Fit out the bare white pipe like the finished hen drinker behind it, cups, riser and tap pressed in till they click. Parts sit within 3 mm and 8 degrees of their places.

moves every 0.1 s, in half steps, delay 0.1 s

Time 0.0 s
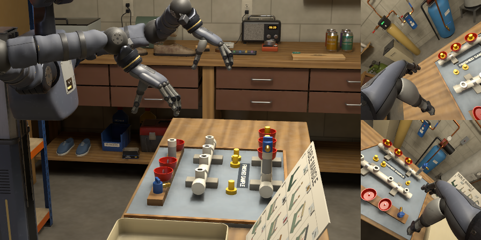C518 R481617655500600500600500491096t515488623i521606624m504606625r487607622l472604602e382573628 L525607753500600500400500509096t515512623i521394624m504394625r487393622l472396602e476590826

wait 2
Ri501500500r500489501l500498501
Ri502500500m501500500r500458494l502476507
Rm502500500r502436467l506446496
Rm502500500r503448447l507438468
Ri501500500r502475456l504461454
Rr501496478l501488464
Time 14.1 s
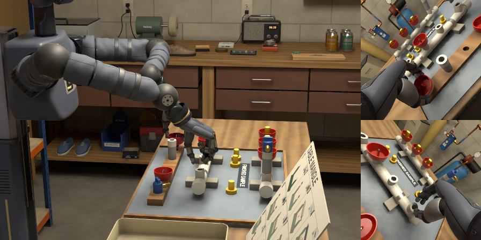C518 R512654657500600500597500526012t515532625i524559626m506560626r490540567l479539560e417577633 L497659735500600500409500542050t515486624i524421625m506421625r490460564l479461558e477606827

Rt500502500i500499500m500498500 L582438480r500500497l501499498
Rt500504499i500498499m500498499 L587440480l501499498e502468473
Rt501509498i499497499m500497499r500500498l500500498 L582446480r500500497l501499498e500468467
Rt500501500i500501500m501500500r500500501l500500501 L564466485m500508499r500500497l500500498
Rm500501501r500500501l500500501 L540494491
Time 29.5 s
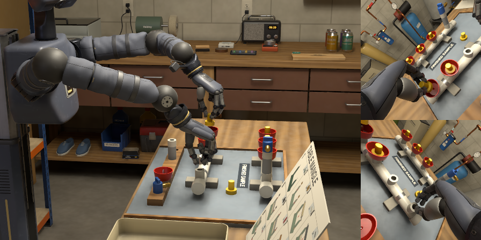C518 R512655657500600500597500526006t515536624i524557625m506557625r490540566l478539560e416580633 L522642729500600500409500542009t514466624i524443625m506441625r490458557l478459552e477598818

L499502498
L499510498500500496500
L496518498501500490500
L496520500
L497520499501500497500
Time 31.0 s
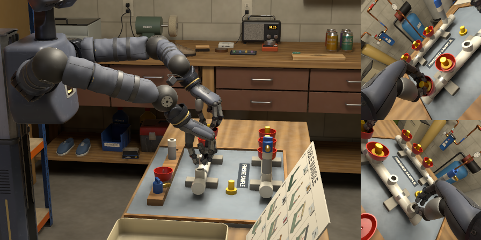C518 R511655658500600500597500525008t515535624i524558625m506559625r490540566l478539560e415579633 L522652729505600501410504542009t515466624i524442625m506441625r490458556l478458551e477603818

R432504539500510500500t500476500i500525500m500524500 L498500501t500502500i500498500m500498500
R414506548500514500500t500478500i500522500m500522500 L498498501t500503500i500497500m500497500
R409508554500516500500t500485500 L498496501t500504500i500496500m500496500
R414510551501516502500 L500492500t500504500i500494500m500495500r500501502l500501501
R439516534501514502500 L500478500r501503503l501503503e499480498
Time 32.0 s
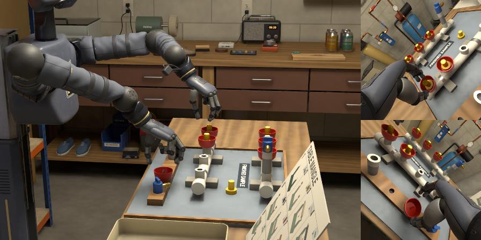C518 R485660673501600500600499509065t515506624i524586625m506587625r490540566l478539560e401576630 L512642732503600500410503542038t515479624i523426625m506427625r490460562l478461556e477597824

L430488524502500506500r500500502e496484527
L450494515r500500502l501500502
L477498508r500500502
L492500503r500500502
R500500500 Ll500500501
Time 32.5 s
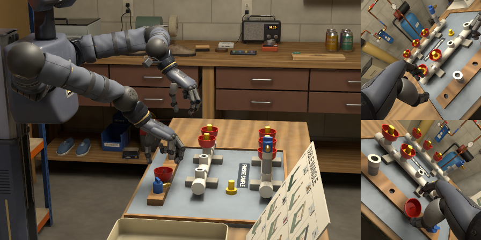C518 R485660673501600500600499509065t515506624i524586625m506587625r490540566l478539560e401576630 L501640736501600500409500542039t514480624i523426625m506426625r490460565l479461559e476594828

hold
R499502498 L500498500
R497516499
R497530499
R498536501
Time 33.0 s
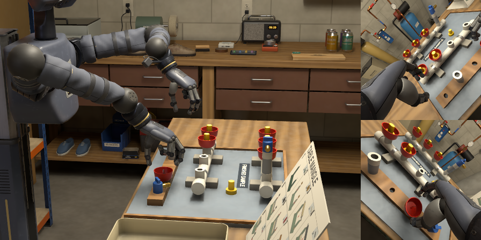C518 R485664672500600500600500509065t515506624i524586625m506587625r490540566l478539560e402578629 L501640736500600500409500543040t514480624i523426625m506426625r490460566l479461559e476594828

R500534500t500505500i500495500m500496500
R500524500t500506500m500495500
R500512500t500506500i500495500m500495500
R501504502t500505500i500495500m500495500
R501502502t500504500i500495500m500495500
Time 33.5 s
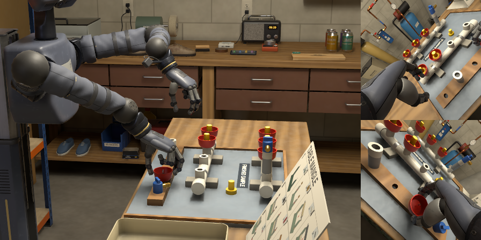C518 R485669673501600500600499509053t515512624i524580625m506581625r490540566l478539560e404581629 L501640736500600500409500542040t514480624i523426625m506426625r490460566l479461559e476594828

Rt500499500i500495500m500495500
R500496500t500502500i500499500m500499500
R499478498t501509499i500497500m500498499r500500498l501500498
R501458502t501516499i499495500m500496499r500500497
R517444508500496500500t501515498i499494499m500494498l501500497
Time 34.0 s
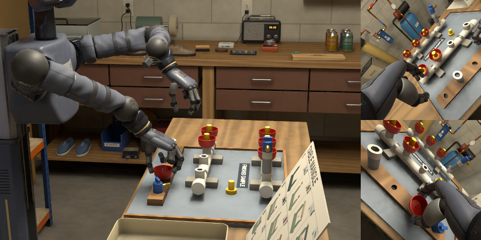C518 R486663673501600500600499509050t515515624i524579626m506580625r490540564l479539558e403578629 L501640736500600500409500543040t514480624i523426625m506426625r490460566l479461559e476594828

R537442517501492502500t501515498i499491499m500492499r500500497l501500497
R560446523501490502500r500500497
R572450530500490500500r500500497l500500498
R577452531500490500500r500500497l500500498e556472540
R574452531500490500500
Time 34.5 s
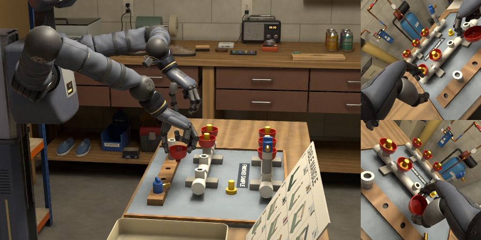C518 R503649679500600500598500518049t515515624i524579625m506579625r490540560l479539554e414566639 L501640736500600500409500542040t514480624i523426625m506426625r490460566l479461559e476594828

R572454527500490500500t500515498r500501497l500501498
R567458526501490497500
R549480521502492499500
R529502512500494500500r500501498l500501498
R512508504
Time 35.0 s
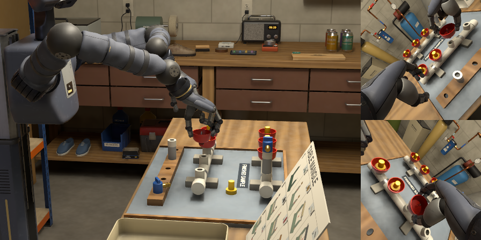C518 R515644685499600500597500525049t515515624i524578625m506579625r490541558l479540552e425567645 L501640736500600500409500542040t514480624i523426625m506426625r490460566l479461559e476594828

hold
Rt501515498r499501499l500501499
hold
R500502500
R500512500501498497500
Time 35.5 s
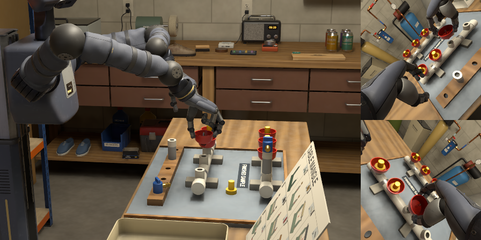C518 R516644685500600500597500526049t515515624i524578625m506579625r490542556l478542550e426567645 L501640736500600500409500543040t514480624i523426625m506426625r490460566l479461559e476594828

R500524500502498496500
R499530498502500496500
R499530498501502494500
R500526500
R500522500502500499500
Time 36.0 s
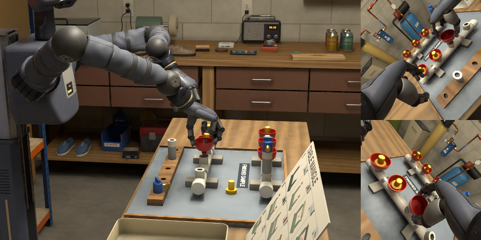C518 R516652685504600501597496526049t515514624i524579625m506579626r490542556l478542550e427568645 L501640736500600500409500542040t514480624i523426625m506426625r490460566l479461559e476594828

R500520500
R500522500
hold
R501506502
hold
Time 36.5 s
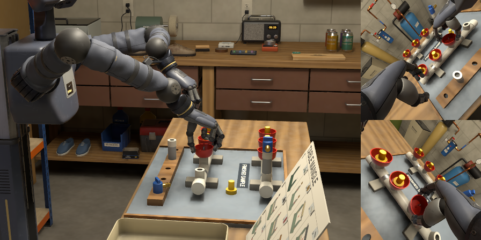C518 R516655685503600502597496526049t514514624i524578625m506579626r490542556l478542550e428569646 L501640736500600500409500543040t514480624i523426625m506426625r490460566l479461559e476594828

Rt502515498m500493498r500501500
Rt502512499i499494500m500494499
Rt501504500i500498500m500498500
Rt500499500i500501500m500501500r500499500
Rt500498500i500502500m500502500
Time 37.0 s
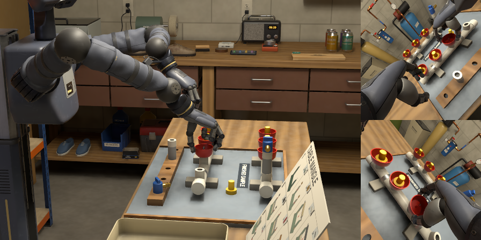C518 R516655685503600502597496526052t515512624i524580626m506580626r490542556l478542550e428569646 L501640736500600500409500543040t514480624i523426625m506426625r490460566l479461559e476594828

Rt500497500i500503500m500503500
Rt500496500i500504500m500504500
Ri500504500m500504500r500500503l501498502
Rt500498500r500499504l501498505
R500496500r500499507l500499504
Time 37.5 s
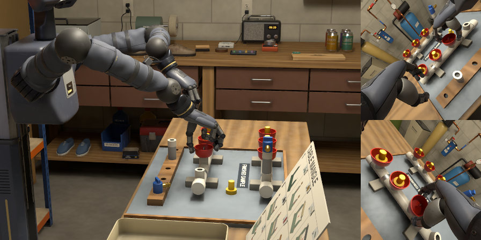C518 R516655685504600502597496526061t515508624i524584626m506584626r490541559l479540554e429569646 L501640736500600500409500542040t514480624i523426625m506426625r490460566l479461559e476594828

R500478500498500504500r500500504l500499506
R499460498497500507500t500505500i500497500m500495500r500499506l500499505
R500466500t500511500i500490500l501499504
R500484500498500501500m500495500
R500496500t500504500i500495500m500495500r500500501
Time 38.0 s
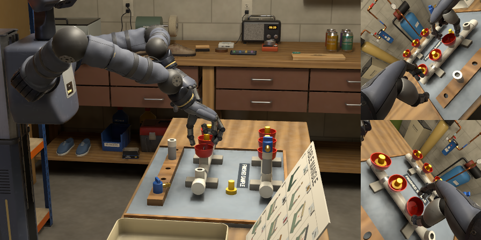C518 R516649684501600500597499526047t515517625i524577626m506580626r490540566l479539559e427568645 L501640736500600500409500543040t514480624i523426625m506426625r490460566l479461559e476594828

R500498500t500499500i500499500m500498500
Rt501506499i500495499m500496499r500500499
R498502501t500502500i500499500m500497500r500501500
R498506501t501509499i500495499m500495499r500500499l500500499
R500510500t500499500i500502500m500499500r500500501l500500501
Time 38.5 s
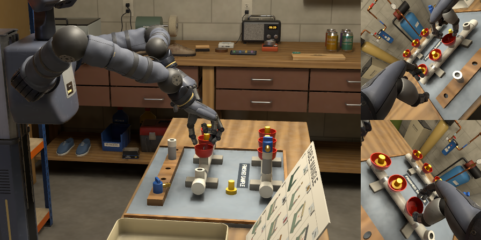C518 R516650684501600500597499526038t515521624i524573625m506574625r490540566l479539559e427568645 L501640736500600500409500543040t514480624i523426625m506426625r490460566l479461559e476594828

R500514500
R500516500l500500501
R500520500i500501500
R500524500
R497532499499500503500
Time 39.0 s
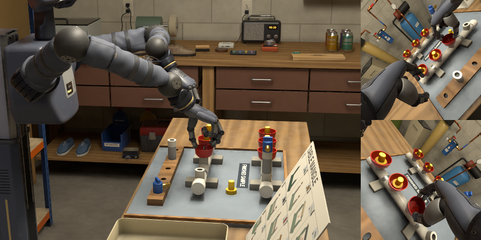C518 R516652685502600500597498526039t515519624i524573625m506573624r490540566l478539560e428569646 L500639736501600500409500543040t514480624i523426625m506426625r490460566l479461559e476594828

R499540498m501501501
R498540497t501500501m501502501
R498540497i501503501m501503502
Ri501502501m501502501
Rt502506500i500499501m500499501r500500498l500501499
R498534497t502509499i500498500m500498500l501500498
R498506497t502506499i500499500m500499500
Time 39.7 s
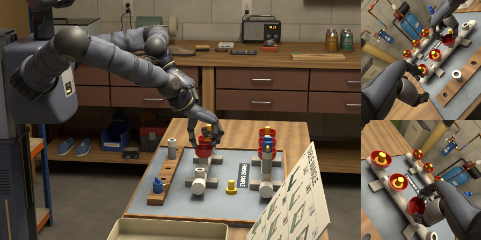C518 R516652685503600500597498526038t514519624i523572625m506572624r490540566l478539559e429569646 L500639736501600500410501543040t514480624i523426625m506426625r490460566l479461559e476595828

R500476493t501504500i501498501m500497501r500500501l500500501
R514468477t501499501m500497501l500500501
R527478461t500497501i500497501m500496501
R535510444t500504500i500498500m500498500
R544528436t501517496i499492498m500493497r500501498l500500498
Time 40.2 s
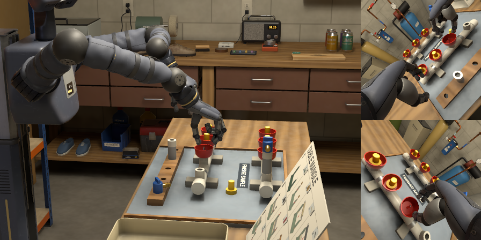C518 R520648679500600500597500526033t515521625i524570626m506568626r490540566l479539559e428573643 L501640736500600500409500542040t514480624i523426625m506426625r490460566l479461559e476594828

R549538433t500503499i500497499m500498499r499500500l501500500
R548538434t501510498i499493499m500494499r500500499l500500499
R544536436t499495502i501502501m500503502r500500501l500500501
R539534442t500505500i500499500m500499500r500500499l500500499e530536509 L498500501
R527532461t499495502i501504501m500504501r500500501l500500501e528512518
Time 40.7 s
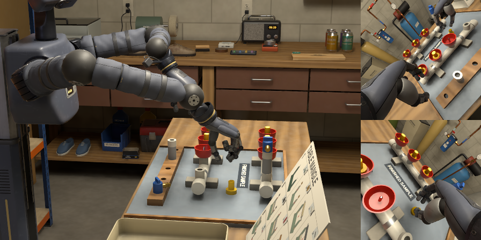C518 R533659660499600500597500526020t515530624i524565625m506565625r490540565l478539559e435586643 L501640736500600500409500542040t514480624i523426625m506426625r490460566l479461559e476594828

R516528480e522498519
R506518494t500496501e512498511
Re502498503
hold
hold
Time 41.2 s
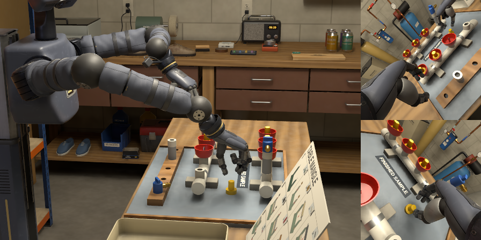C518 R535663657500600500597500526025t515527625i524567626m506567625r490540566l478539560e438586645 L501640736500600500409500543040t514480624i523426625m506426625r490460566l479461559e476594828

R499516498e506498506
R499530498e513496513
R498536501e515496516
R498532501t500506500i500495500m500496500e517494520
R500524500t500507500i500494500m500495500e515496516
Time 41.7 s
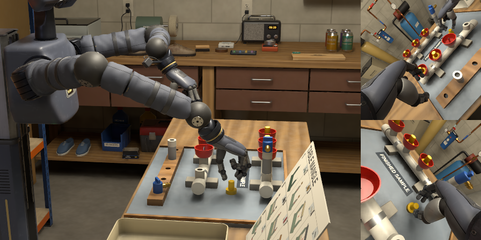C518 R535669657500600500597500526025t515527625i524567626m506567625r490540566l478539560e441585648 L501640736500600500409500543040t514480624i523426625m506426625r490460566l479461559e476594828

R502512499i500494500m500495500e509498511
R498506501t500506500i500494500m500495500e503498505
R498504501t500503500i500494500m500495500e502498503
Rt500501500i500498500m500495500
R500498500t501506498i499497499m500499499
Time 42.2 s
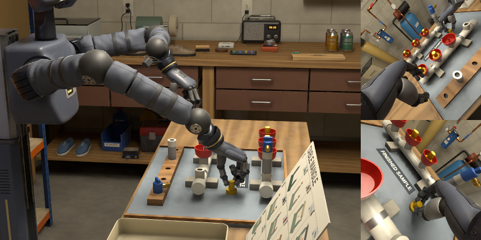C518 R535671657500600500597500526012t515533626i524559626m506560626r490540566l478539560e443585650 L501640736500600500409500543040t514480624i523426625m506426625r490460566l479461559e476594828

R500480500t501511496i499496498m500498498r500500498l501500498
R498454501t501515495i498494497m500496497r500500497e486482493
R496428505l501501497e472472487
R490412514i498493498m500494498r500500497e468468483
R479412530i499493498r500500497l501500497e463458486
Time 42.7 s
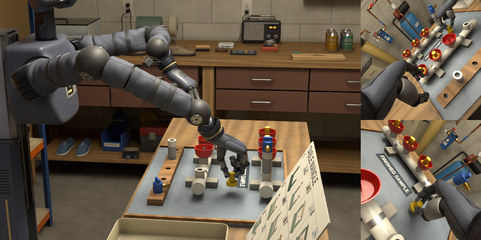C518 R534658658500600500597500526010t515535624i524560625m506561625r490540563l479540557e438579648 L501640736500600500409500543040t514480624i523426625m506426625r490460566l479461559e476594828

R465422549l500500498e461446494
R455438567r500500497l500500498e461442502
R447454577l500500498e463446505
R443466582e466458503
R445472578r500501497l500501498e470472498
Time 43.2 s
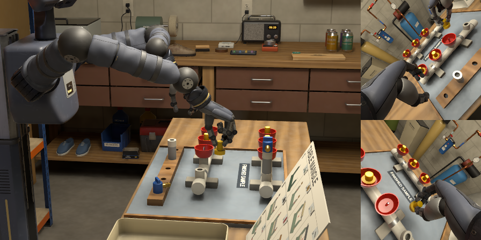C518 R523643673500600500597500526010t515535624i524559626m506560625r490540559l479540554e427565647 L501640736500600500409500542040t514480624i523426625m506426625r490460566l479461559e476594828

R460490559e482490495
R476508537e494502494
R491510515r500501499l500501499
R498504504
hold
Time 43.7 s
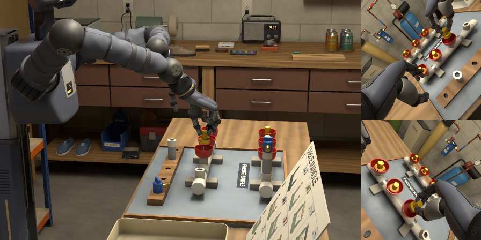C518 R516642684500600500597500526010t515535624i524559626m506561625r490541557l478541552e425564647 L501640736500600500409500543040t514480624i523426625m506426625r490460566l479461559e476594828

Rr499501499
R500502500
R497510499503500498500
R496518500505500497500
R496520500505500497500
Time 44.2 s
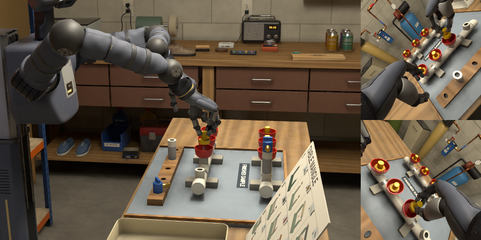C518 R515644685501600502597498526010t515535624i524559626m506561625r490542556l478541551e425565646 L501640736500600500409500543040t514480624i523426625m506426625r490460566l479461559e476594828

R499520498
R500522500
R500526500
R500524500t502512497m499494497r500501500
R500520500
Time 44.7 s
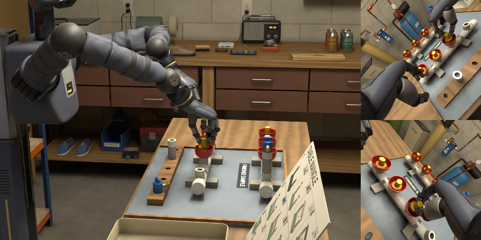C518 R515650684502600503597497526010t515535624i524559626m506560625r490542556l478541551e426566646 L501640736500600500409500542040t514480624i523426625m506426625r490460566l479461559e476594828

R498512501
R498504501
hold
hold
R500502500t500506498i499496499m500497499 L501500516
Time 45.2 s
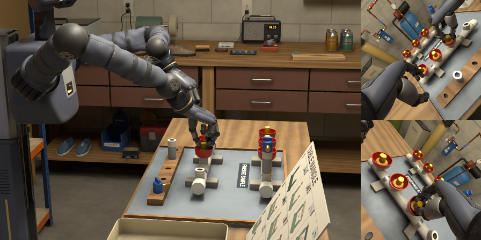C518 R515652685502600503597497526009t516535625i524559626m505560625r490543556l478541551e427567646 L501640736500600500409500542040t514480624i523426625m506426625r490460566l479461559e476594828

Rt499500500i500499500m500500501 L503500534
Rt500498500i500502500m500502500 L503500557
R501498502t500497500i500503500m500503500 L505500575498500501500
R500496500t500496500i500504500m500504500 L507500581e478504581
R500492500t500494500i500506500m500506500r500499502l500499501 L508500578e474496571
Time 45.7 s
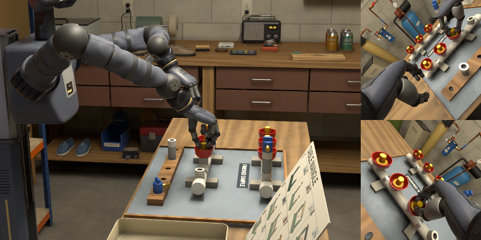C518 R515652685502600503597497526014t516533625i524562626m505562625r490543556l478541551e427567646 L502640749500600500409500542040t515480624i523426625m506426625r490460566l479461559e472596843

R500476500i500504500m501504500r500500504l500499504 L506498561e478498555
R495462503m501501500r500499504l500499503 L503498541
R481462522t500493500i499507500m501506500r500497504l501498504e481486496 L500500519
R464474544498500501500r500498504l501499504e482490495 L500502507
R450488563497500502500r500499505l501499504e487490499
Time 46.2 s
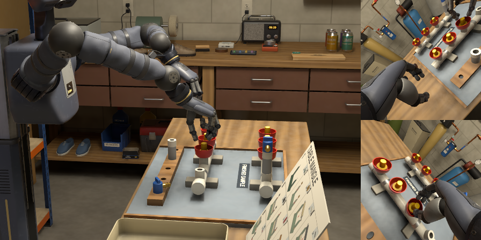C518 R513645688502600503597497526029t516525625i524569626m506569625r490540561l478539556e423565645 L503640761500600500410500543040t515480624i523426625m506426625r490460566l479461559e469596852

R442498573e493498497
R438504578l500500502e499496503
R440506577498500501500r500500501e508504502
R442512573e517504508
R449522566499500503500e524502515
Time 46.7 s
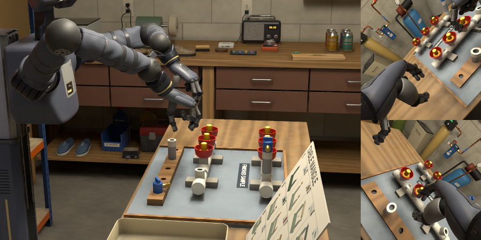C518 R497645707502600500597498526036t515522625i523573626m506572625r490540566l478539560e424564646 L503640761500600500409500542040t515480624i523426625m506426625r490460566l479461559e469596852

R466530543e525502517
R484534520
R496524505
hold
hold
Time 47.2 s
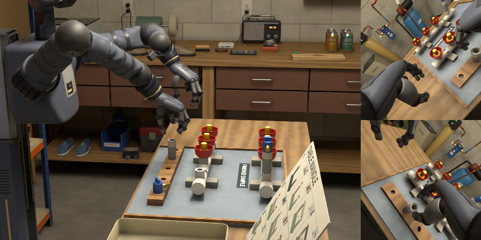C518 R491652715500600500597500526036t515521625i523573626m506572625r490540566l478539560e428566648 L503640761500600500409500542040t515480624i523426625m506426625r490460566l479461559e469596852

hold
hold
hold
R500516500
R500534500
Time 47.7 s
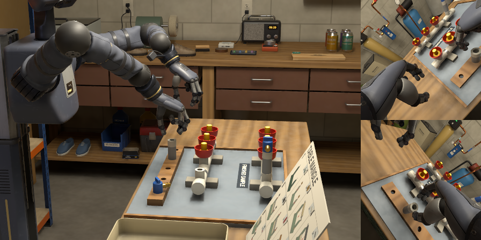C518 R491652715500600500597500526036t515521625i523573626m506572625r490540566l478539560e429566648 L503640761500600500409500542040t515480624i523426625m506426625r490460566l479461559e469596852

R500542500
R500536500t500506499i500494499m500496500
R500526500m500495500
R499514498t499506500i500494500m500495500 L501498497
R499506498t499504500i500496500m500495500 L508500483
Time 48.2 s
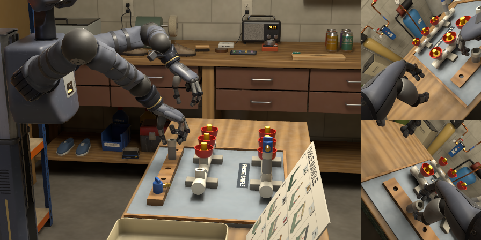C518 R491661715500600500597500526026t515527624i523567625m506568625r490540566l478539560e433571648 L503640761500600500409500542040t515480624i523426625m506426625r490460566l479461559e469596852

Rt500503500i500496500m500495500 L519504466
R500502500i500495500m500495500 L534508445
R500498500t500503499i500499499m500499499 L545510429
R500480500t501509498i500498499m500498499r500500498l501500498 L550512418
R501456497t501515496i499496499m500496498r500500497 L549512417
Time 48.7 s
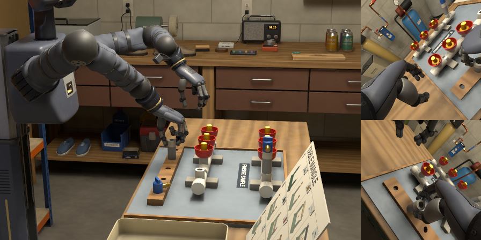C518 R491661715500600500597500526022t515527624i524564625m507565625r490540566l478539560e432570648 L511642748499600500409499542040t515480624i523426625m506426625r490460566l479461559e475597836

R502430492t501515496i499494499m499494498l501501497 L548510419
R506416480i499493498m499493497r500500497e451468486 L543510427e509504418
R516426451i499492498m500492497r500500497l501500497e444492469 L530518447
R527446423m500492497l500500498e446510461 L518524469
R535468406r500500497l500500498e454522461 L509518487
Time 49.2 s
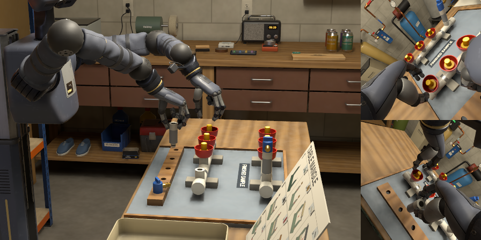C518 R494643707500600500597500526020t515530624i524564625m506565625r490540561l479540556e420565642 L521646730499600500409499543040t515480624i523426625m506426625r490460566l479461559e477600818

R537480402l500500498e462530463 L503506498
R535484404e469534467
R534484402r500501497l500501498e475534473
R536486401e483532478
R538486400e491530482
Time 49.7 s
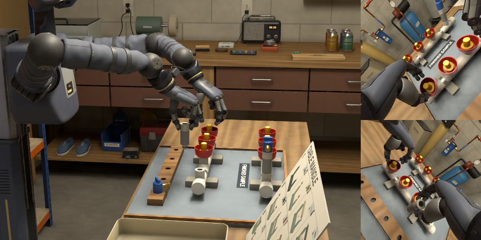C518 R503638681500600501597500526019t515530624i524564625m506565625r490541558l478540553e412574634 L522647729500600500409500542040t514480624i523426625m506426625r490460566l479461559e477600818

R536486401r500501499l500501499
R533488407
R525500432
R516512459t500513496m500493498r499501499
R508514483
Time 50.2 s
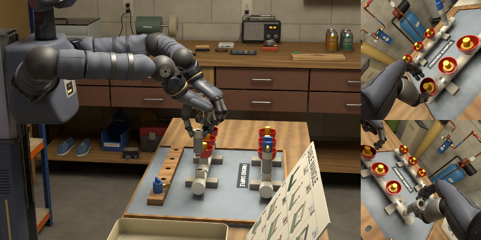C518 R512637658500600501597500526019t515530624i524564625m506565625r490542556l478541551e412579632 L522647729500600500409500542040t515480624i523426625m506426625r490460566l479461559e477600818

R502506496
hold
hold
hold
R498510501499500498500 L500506500
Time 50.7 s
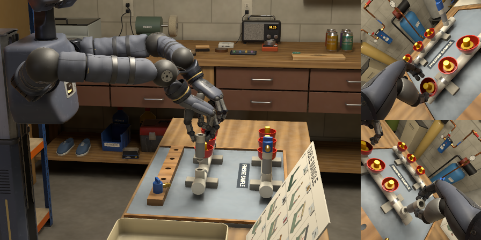C518 R512637657500600500597500526020t515530624i524564625m506565625r489542556l478542551e412580632 L522647729500600500409500542040t515480624i523426625m506426625r490460566l479461559e477600818

R497520502 L500512500
R496524500501500497500 L500514500
R499522498 L499512498
R500522500 L497510499
R501522502 L498508501
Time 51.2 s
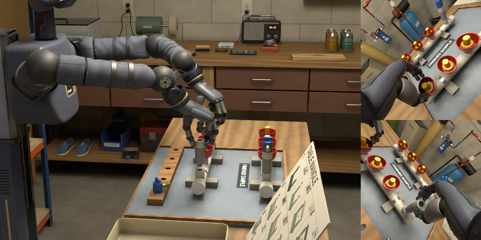C518 R512643657502600500597498526020t515530624i524564625m506565625r489542556l478542551e412582631 L522650729500600500409500542040t515480624i523426625m506426625r490460566l479461559e477602818

R499522503
R500520500
R499514498 L500500500
hold
R498500501
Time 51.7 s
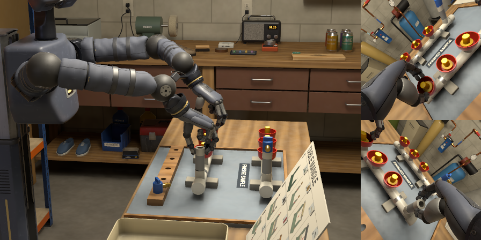C518 R512647657502600500597498526020t515530624i524564625m506565625r489542556l478542551e412583631 L522651729500600500409500542040t515480624i523426625m506426625r490460566l479461559e477602818

hold
Rt501510498i499495499m500494498
Rt500503499i500498499m500498499
Rt500499500i500501500m500501500
Rt500498500i500502500m500502500
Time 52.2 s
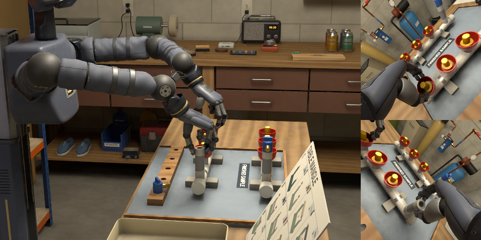C518 R512647657502600500597498526021t514529624i524564625m506565625r489542556l478542551e412583631 L522651729500600500409500542040t515480624i523426625m506426625r490460566l479461559e477602818

Rt500497500i500504500m500504500
Rt500497500
hold
Ri500502500r500500503l500499502
R500494500r500499504l501497503
R503474501r500498507l501498505
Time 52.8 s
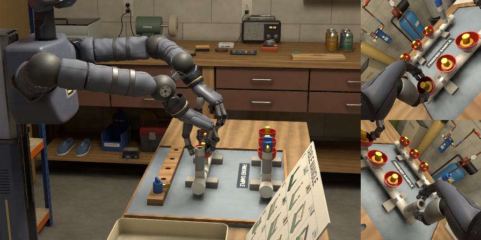C518 R512647657502600500597498526029t514525624i524569625m506569625r490542557l478541552e412582631 L522651729500600500409500542040t515480624i523426625m506426625r490460566l479461559e477602818

R503454501499500503500t501504500i500496500m500495500r501498508l501499507
R501462502t501511500i500488500m500488500
R501480502t501508498i499496499m500496498r500500502l500500502
R500494500t500501500i500498500m500497500r500500501l500500501
Rt500502500i500496500m500496500
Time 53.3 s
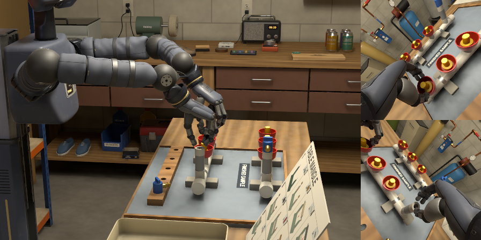C518 R512640657501600500597499526013t515533623i524562625m506562624r490540565l479539559e412580632 L522651729500600500409500542040t515480624i523426625m506426625r490460566l479461559e477602818

Rt500500501i500497500m500497501
R498502501t500502501i500495500m500496500
Rt500502500i500499500m500499500
R500504500t501513496i499493498m500493497r500501498l500500498
R500506500t500503500i500499500m500499500r500501500l501500500 L500506500
